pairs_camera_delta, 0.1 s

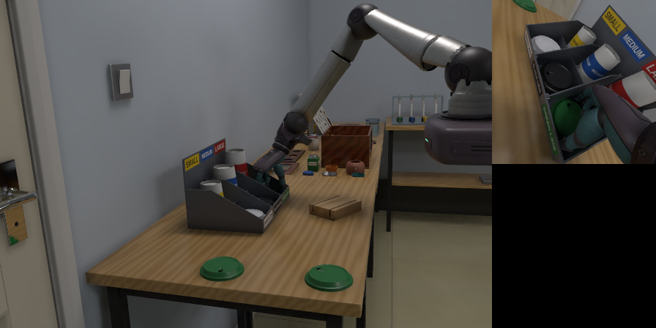R 70 91 1371, 5 97 23, -90 14 -41, 61, tips 15 -5 124, 15 99 125, 6 43 74, -10 40 65, -22 41 58. Base. Camera 427, -5 -97 -22

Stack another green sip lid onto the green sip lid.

position x=-1 y=-10 z=-3 grip=-1 thumb thumb_x=+0 thumb_y=+0 thumb_z=+0 index index_x=+0 index_y=+0 index_z=+0 middle middle_x=+0 middle_y=+0 middle_z=+0 ring ring_x=+0 ring_y=+1 ring_z=+1 little little_x=+1 little_y=+0 little_z=+1 | base forward=+0 left=+0 turn_left=+0.0
